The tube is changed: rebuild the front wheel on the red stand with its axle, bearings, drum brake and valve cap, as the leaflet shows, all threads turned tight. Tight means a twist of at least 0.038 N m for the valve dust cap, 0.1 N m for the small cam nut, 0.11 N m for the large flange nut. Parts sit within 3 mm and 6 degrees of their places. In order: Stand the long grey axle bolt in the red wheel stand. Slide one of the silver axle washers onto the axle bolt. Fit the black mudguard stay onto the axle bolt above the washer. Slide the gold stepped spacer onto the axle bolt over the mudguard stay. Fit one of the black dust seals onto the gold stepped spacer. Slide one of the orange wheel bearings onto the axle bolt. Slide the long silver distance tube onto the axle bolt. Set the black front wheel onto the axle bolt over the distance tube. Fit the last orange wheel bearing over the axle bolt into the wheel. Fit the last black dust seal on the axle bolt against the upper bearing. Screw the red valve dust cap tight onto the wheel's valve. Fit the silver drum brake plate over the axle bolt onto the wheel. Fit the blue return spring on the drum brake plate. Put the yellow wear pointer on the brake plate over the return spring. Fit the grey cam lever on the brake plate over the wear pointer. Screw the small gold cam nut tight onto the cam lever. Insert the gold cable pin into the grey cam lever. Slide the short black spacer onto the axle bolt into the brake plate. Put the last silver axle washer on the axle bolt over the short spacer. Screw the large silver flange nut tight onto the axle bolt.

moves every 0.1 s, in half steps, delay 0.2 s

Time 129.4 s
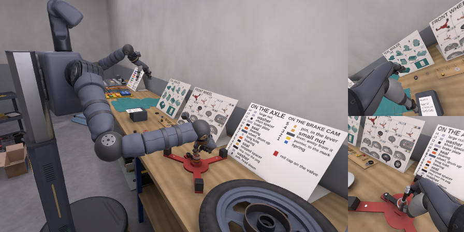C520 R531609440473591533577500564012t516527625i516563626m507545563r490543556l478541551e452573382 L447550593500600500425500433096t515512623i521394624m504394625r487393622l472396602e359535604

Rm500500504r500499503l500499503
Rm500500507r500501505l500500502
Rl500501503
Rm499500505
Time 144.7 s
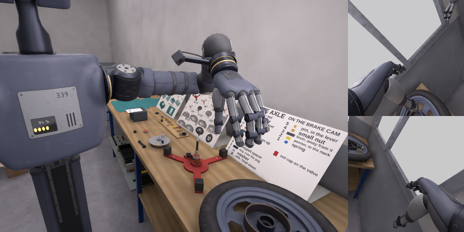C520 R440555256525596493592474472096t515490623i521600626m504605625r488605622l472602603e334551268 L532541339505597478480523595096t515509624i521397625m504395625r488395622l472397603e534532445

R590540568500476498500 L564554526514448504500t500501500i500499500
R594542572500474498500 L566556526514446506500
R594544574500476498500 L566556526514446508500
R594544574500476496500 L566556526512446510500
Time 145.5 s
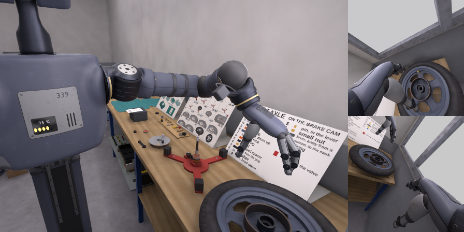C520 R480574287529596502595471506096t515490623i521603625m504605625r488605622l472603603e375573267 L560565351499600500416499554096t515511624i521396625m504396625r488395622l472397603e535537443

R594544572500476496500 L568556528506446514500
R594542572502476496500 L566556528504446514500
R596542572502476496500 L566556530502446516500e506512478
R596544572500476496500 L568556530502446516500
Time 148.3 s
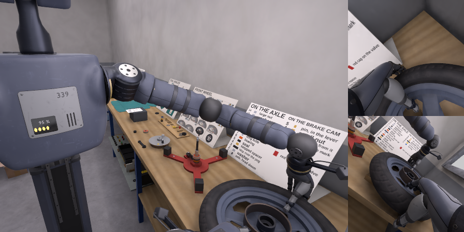C520 R536617330529594518579466551096t515490623i521603625m504605625r488605622l472603603e428569288 L600617368471594482421466449096t515511624i521396625m504396625r488395622l472397603e537554422

hold
hold
Rt500508501i500497500m500496500r500496500l500499501 Lt500496501i500506501m500504500r500504500l500501501
Rt500509501i500496500r500495500l500498501 Lt500495501i500507501m500505500r500505500l500502501
Rt500508501i500498500m500495500r500495500 Lt500494500i500506500m500505500r500505500l500503502
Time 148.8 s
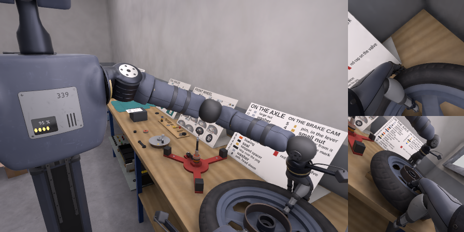C520 R536618330529594519579466551096t515492624i521601626m504604625r488604622l472603603e428569288 L600618368472594482421466449096t515509624i521398625m504397625r488396622l472397603e537554421

Rt500506500i500503499m500495500r499495500l500496502 Lt500495500i500504500m500505500r500505500l500504502
Rt500505500i500507498m500495500r499495500l500495502 Lt500496500i500504500m500505500r500505500l500504502
Rt500505500m500495500r500495500l500495502 Lt500495500i500505500m500505500r500505500
Rt500506500m500495500r500495500l500495502 Lt500495500i500504500m500505500r500505500l500503501
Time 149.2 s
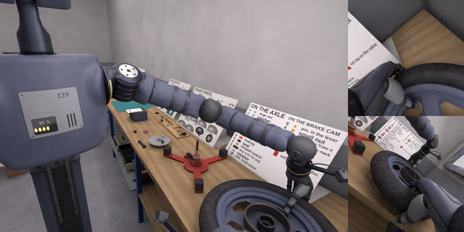C520 R536618330529594519579466551080t515502624i521598627m504597625r487596622l473595607e428569288 L600618368472594482421466449083t515502624i521405626m504404625r488403622l472402606e537554421

Rt500505500m500495500r500495500l499499500 Lt500495500i500504500m500505500r500505500l500504502
Rt500505500m500495500r500495500 Lt500495500i500505500m500505500r500505500l500502501
Rt500499500m500495500r501500500 Lt499500500m500505500r500505500l500508502
Rt500499500m500495500r500501500 Lt500501500i500504500m500505500r500505500
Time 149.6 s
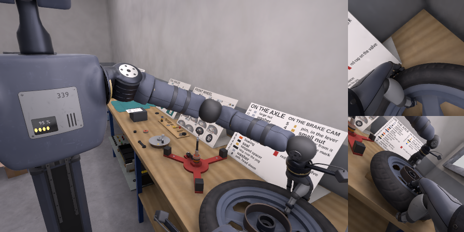C520 R536618330529594519578466552075t515507624i521602626m504593625r487592622l473591608e429569288 L600618368472594482421466449073t515497624i521410626m504409625r488409621l472406608e537554421

Rm500495500 Lt500501500i500505500m500505500r500505500
Rm500495500 Lm500505500r500505500l500505500
Li500499500m499500500r500505500
Rm500495500 Lt500485501i500505500m500502500r500501500
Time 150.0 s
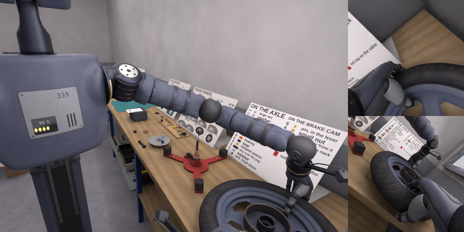C520 R536618330529594519578465552075t515505624i521602626m504590625r487592622l473591609e429569288 L600618368472594482421466449068t515498624i521415625m504415625r488415622l472414609e537554421

Lt501470498i500513499m500506499r500503500
Rm499500500l500503499 Lt502461495i500519498m500510499r500504500
Rt501514500i500495501m500497500r500498500 Lt502464495m500510498r500505500l500503500
Rt501528497i500488503m500493499r500496500 Lt502464494i499521497m500512498
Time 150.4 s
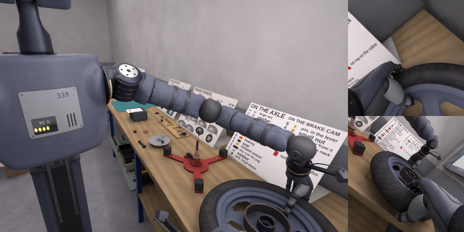C520 R536618330529594519578465552075t515505624i521602626m504589625r487592622l473591609e428569288 L600618368472594482421466449064t515494625i521416625m504415625r488415622l472417609e537554421

Rt502537493i500483503m500489499r500495500l499499500 Lr500506499
Ri500489501m500488499 Ll501504500
Rt502535492i499488501m500485498r500494500
Rm500485499l500499501
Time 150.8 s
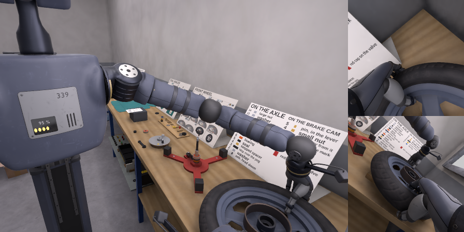C520 R536618330530594519578465552065t515511625i521593628m504591625r487593621l472593608e428569288 L600618368472594482421466449063t516494625i521416625m504416625r487415621l472418609e537554421

Ri500490501
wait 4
L500496500
hold
Lt500464494m501511498
hold
hold
R502486502e506480492 L500482500
R500472504e506472484 L498466502
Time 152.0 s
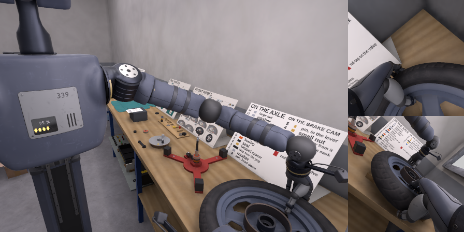C520 R536618330530594519578465552065t516511624i521592628m504591625r487593621l472593608e428570288 L600618368472594482421466449063t515494624i521416625m504416625r487415621l472418609e537554422

R494460514e504474482 L494456514
R484454528e502474482 L484452526
R478460532e502476484 L478458532
R480464526 L480460528
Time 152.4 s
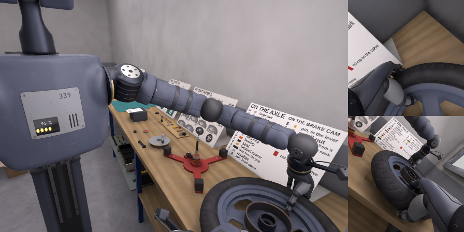C520 R535614332529594519578466552065t516511625i521592628m504590625r487593621l473592608e428565285 L600614371471594483421467449063t516494625i521415625m504415625r487415621l472418609e537552426

R488476514 L488472516
R496484502
hold
hold
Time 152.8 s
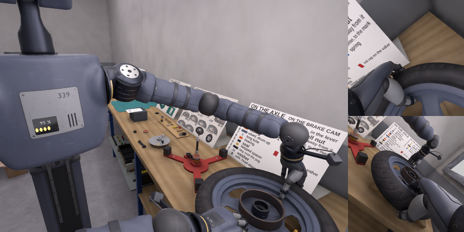C520 R533611336529594519578465552065t516511625i521592628m504590625r487593621l473592608e428564283 L597610374472594482421467449063t516494625i521415625m504415625r487415621l472418609e536550431

hold
hold
R492488502 L494484502
R490486502 L492484502
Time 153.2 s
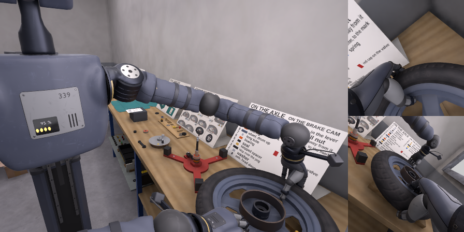C520 R533611336529594519578465552065t516510625i521592628m504590625r487593621l473592608e428564283 L597610374472594482421466449063t516494625i521415625m504415625r487415621l472418609e536550431

R490486500 L488482502
R492486500
Lt499465494r501506500l500504501
R494488500
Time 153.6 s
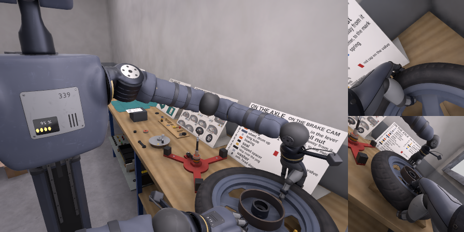C520 R533610336529594519578465552065t516510625i521592628m504589625r487593621l473592608e427563283 L597610375472594482421467449063t516494625i521415625m504415625r487415621l472418609e536550432

hold
R492484502500502502500 L494480502
R486468510500504502500 L490464506498502500500
R478450518498508500500 L486446508498504500500
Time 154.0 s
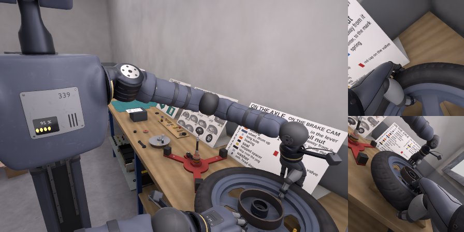C520 R533610336529594519578466552065t516510625i521591628m504589625r487593621l473592608e427563282 L597610374471594482421466449063t515494624i521415625m504415625r488415621l472418609e536550432

R470432526498510500500 L480428512500506500500
R466420532500510500500 L478416514500508500500
R464414536500510500500 L476410516498508500500
R464412536498510502500 L476408516498508500500
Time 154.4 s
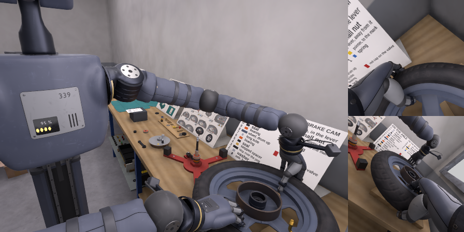C520 R529600341529594518581466548065t515510625i521591628m504589625r487593621l473592608e426560279 L594600376471594484419467452063t515493624i521415625m504415626r488415621l472418609e536545436

R464412538498512502500t501535492i500492501m501487498r500493501 L476408516500510500500
R458420546500514502500 L472416516500510502500
R444438562500516502500 L462434522498514502500
R434456576498520500500r500495500 L454454526498520500500
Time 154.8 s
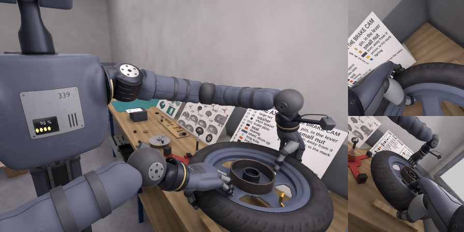C520 R522584349531594515584466542065t515510625i521591628m504589625r488593622l473592608e427557279 L590583379470594486415467459063t516493624i521415625m504415626r488415621l472418609e535539442

R434474580498522500500e530504532 L452470528500520500500
R442484572500520502500e536476522 L456482526500516502500
R456490552500514502500e534466518 L466488518500512502500
R470494534498510500500e524482516 L478490508498508500500t498465494i500522497m500513497l501504500
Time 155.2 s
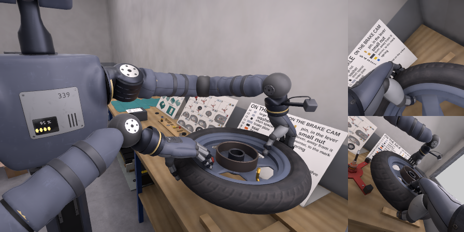C520 R509577366533594511590465528065t515510625i521591628m505589625r488593622l473592608e432558284 L581577386468594490410467472063t515493624i521415625m504415626r488415621l472418609e531534452

R484494514498506500500e514494512 L488488502498504500500
Re506496504 L492488500
R494490498
hold
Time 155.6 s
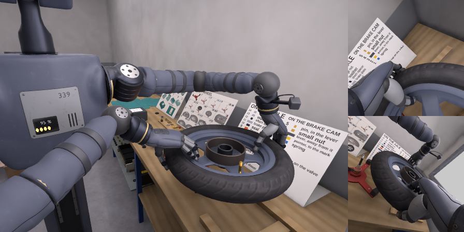C520 R506577371533594509591466524065t515510625i521591628m505589625r488593622l473592608e435556287 L578577387467594491409466476063t515493624i521415625m504415625r488415621l472417609e529532455

B500500498
B500500488
B500500470
B500500453
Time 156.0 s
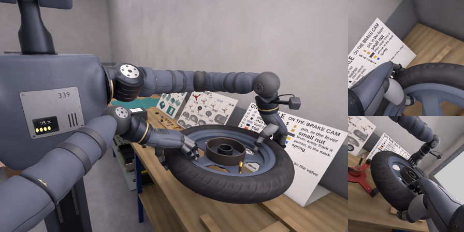C520 R506577370533594508591466524065t515510625i521591628m505589625r488593622l473592608e434556286 L578577386467594491409466477063t515493624i521415625m504415625r488415621l472417609e530531453

R492490492 L492486492 B500500442
L492486492 B500500437
Rt502536492i499493501m500488499l500498501 B500500438
L494486502500500500500 B500500446
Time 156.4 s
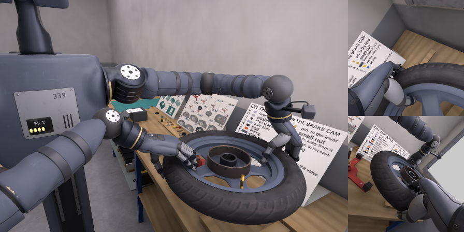C520 R502577355534594503593466510065t515510625i521591628m505589625r488593622l473592608e417556283 L577577360466594496406466490063t515493624i521415625m504415625r488415621l472417609e539532432

B500500459
L496486506m501513497l501505501 B500500475
L496486508 B498500491
R496490508 B490500500
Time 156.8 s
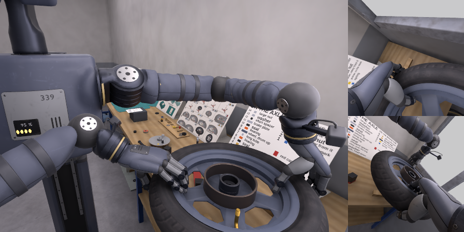C520 R496577340534594498594466496065t515510625i520592628m504589626r488593622l473591609e404556282 L570577334466594502406466505063t515493624i521415625m504415625r488415621l472417609e544532413

L496486510 B477500502
B464500501
B454500501
B445500501
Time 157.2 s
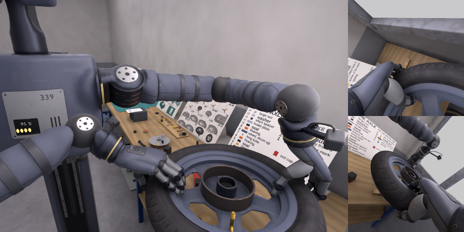C520 R494578346534594498594466495065t515510625i520592628m504589626r488593622l473591609e400556291 L569578340466594502406466505063t515493624i521415625m504415625r488415621l472418609e540532422

B440500500
B438500500
B440500500
B444500500
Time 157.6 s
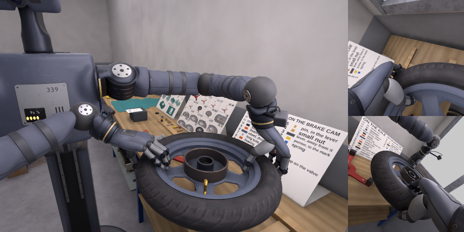C520 R482577373534594498594466496065t515510625i520592628m504589626r488593622l473591609e390556314 L557577367466594502406466505063t515493624i521415625m504415625r488415621l472418609e530531446

B451500500
B460500500
B472500500
B486500500
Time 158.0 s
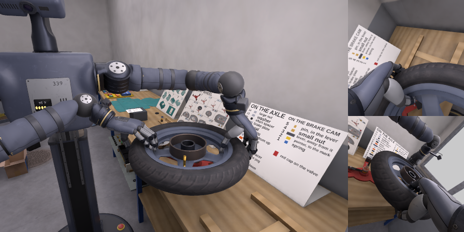C520 R474577392534594498594465496065t515510625i520592628m504589626r488593622l473591609e382556334 L548577386466594501406466505063t515493624i521415625m504415625r488415621l472418609e521531466

B497500503
B501500511
B501500522
L496486508 B500500534
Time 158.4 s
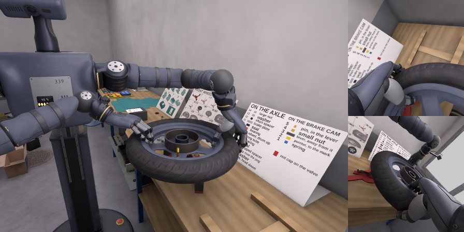C520 R472577397534594498594466497065t515510625i520592628m504589626r488593622l473591609e381556337 L547577391466594501406466504063t515493624i521415625m504415625r488415621l472417609e520531471

B500500544
Rt503536492i500493501m500488498l499498501 B500500553
R496490502 L496488504 B500500560
L496488502 B500500566
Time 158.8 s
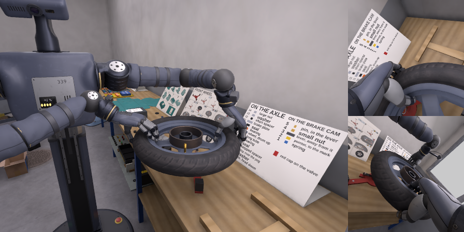C520 R478577409534594503593466509065t515510625i520592628m504589626r488593622l473591609e394556338 L552577413467594497406466492063t515493624i521415625m504415625r488415621l472418609e515531488

B500500572
B500500576
R492490504 Lt499465494l501504500 B500500578
L492486502 B500500578
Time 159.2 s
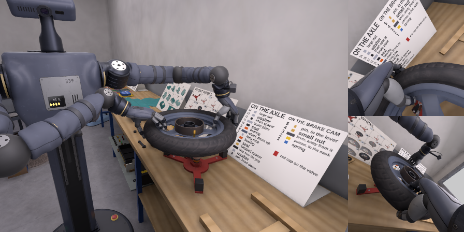C520 R482577430533594510589466529065t515510625i521592628m504589626r488593622l472591609e416556343 L554577451468594490410466472063t515493624i521415625m504415625r488415621l472418609e501531516

B500500577
B500500574
B500500570
B500500564
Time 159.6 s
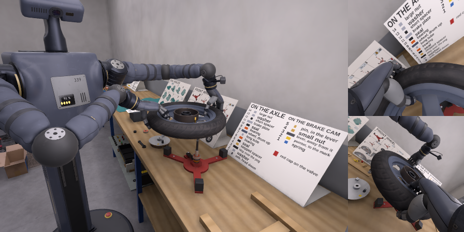C520 R482577452530594517581466547065t516510625i521592628m504589626r488593622l472591609e438556354 L548577486471594483418466454063t515493624i521415625m504415625r488415621l472418609e480531542

B500500557
R494490494 L494486494 B500500549
B500500540
B500500530
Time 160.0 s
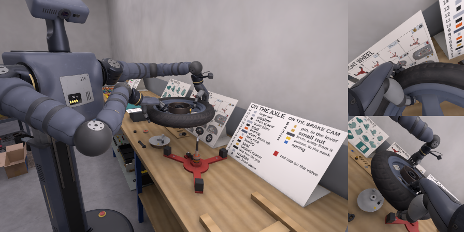C520 R478577471526594522571466562065t516510625i521592628m504589626r488593622l472591609e453556365 L537577517474594478428466439063t515493624i521415625m504415625r488415621l472418609e460531557

R496490492 L496486494 B500500519
L496486492
L498486492
hold
